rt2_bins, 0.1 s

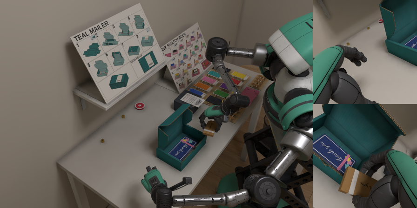R 356 28 150, -3 -3 -100, 88 -47 -1, 43, tips 16 18 124, 24 74 125, 6 77 125, -10 42 56, -22 42 51. L 571 318 122, -11 -42 -90, -56 78 -29, 85, tips 15 3 124, 24 -97 125, 7 -97 125, -10 -40 66, -22 -39 59. Base. Camera 524 1011 1112, 6 -76 -64, -100 -7 -1

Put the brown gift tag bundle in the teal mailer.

0 141 134 121 128 127 124 181 128 128 128 128 128 128 128 128 128 128 128 128 128 128 128 128 128 128 128 128 128 29 128 128 128 128 128 128 128 128 128 128 128 128 128 128 128 128 128 128
